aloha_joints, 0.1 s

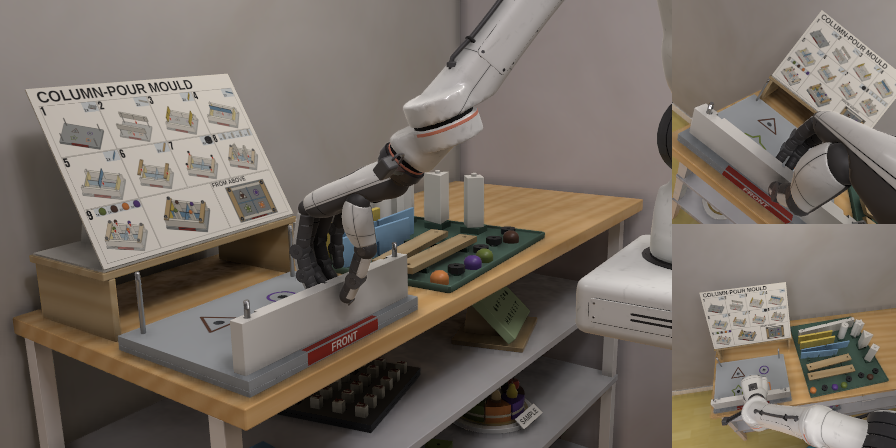R joints -51 11 129 -88 34 107, 472 357 90, 11 4 -99, 99 8 11, 31, tips 21 40 177, 30 93 178, 6 91 178, -18 92 173, -39 94 155. Torso joints 572. Base. Camera -173 1159 426, 60 -76 -23, -79 -61 -4
[-0.890, 0.197, 2.243, -1.537, 0.590, 1.871, 0.23, 0.021, 0.040, 0.177, 0.030, 0.093, 0.178, 0.006, 0.091, 0.178, -0.018, 0.092, 0.173, -0.039, 0.094, 0.155, 0.572, 0.000, 0.000, 0.000]

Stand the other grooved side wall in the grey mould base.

[-0.890, 0.192, 2.242, -1.528, 0.591, 1.860, 0.23, 0.021, 0.040, 0.177, 0.030, 0.092, 0.178, 0.006, 0.092, 0.178, -0.018, 0.092, 0.173, -0.039, 0.095, 0.155, 0.572, 0.000, 0.000, 0.000]
